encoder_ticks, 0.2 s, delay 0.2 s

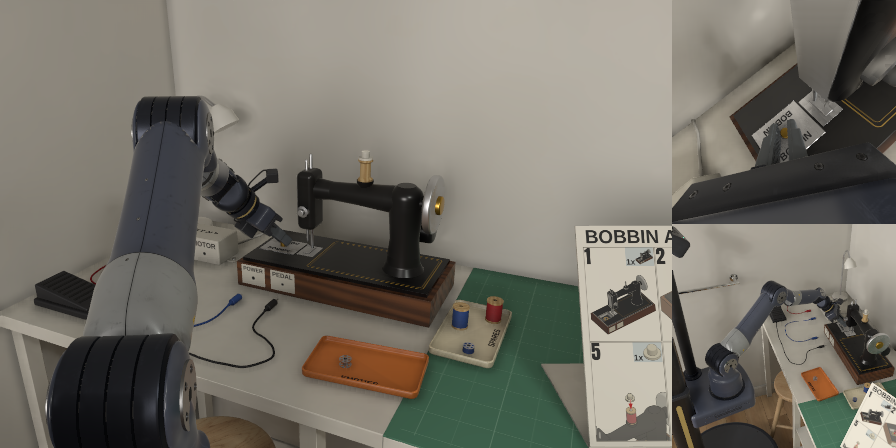R joints -19 65 47 -47 50 -100, 769 112 82, 56 -40 -73, -58 -81 0, 12. Torso joints 463. Base. Camera -311 -305 561, 90 25 -36, 26 -96 0
1833,2788,2582,1515,2618,908,12,463,0,0,2048

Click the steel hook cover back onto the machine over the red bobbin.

1834,2804,2582,1512,2608,916,0,462,0,0,2048
